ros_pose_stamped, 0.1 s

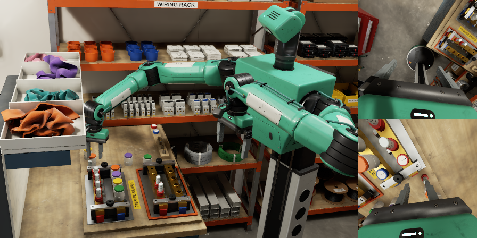R 619 -457 113, 1 0 -100, 75 -66 1, 42. L 400 141 395, 0 0 -100, 0 -100 0, 110. Base. Camera 1224 999 1039, -52 -74 -43, -83 55 6
right_pose: {position: {x: 0.6193, y: -0.4573, z: 0.1128}, orientation: {x: 0.912, y: 0.410, z: 0.004, w: 0.001}}
right_gripper: {position: 0.0417}
left_pose: {position: {x: 0.3997, y: 0.1406, z: 0.3953}, orientation: {x: -1.000, y: 0.000, z: 0.001, w: 0.000}}
left_gripper: {position: 0.1100}
base: {forward: 0.0000, left: 0.0000, turn_left: 0.000}

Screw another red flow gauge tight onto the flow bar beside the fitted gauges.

right_pose: {position: {x: 0.6320, y: -0.4805, z: 0.1079}, orientation: {x: 0.889, y: 0.457, z: 0.004, w: 0.004}}
left_pose: {position: {x: 0.4001, y: 0.1402, z: 0.3952}, orientation: {x: -1.000, y: 0.000, z: 0.001, w: 0.000}}
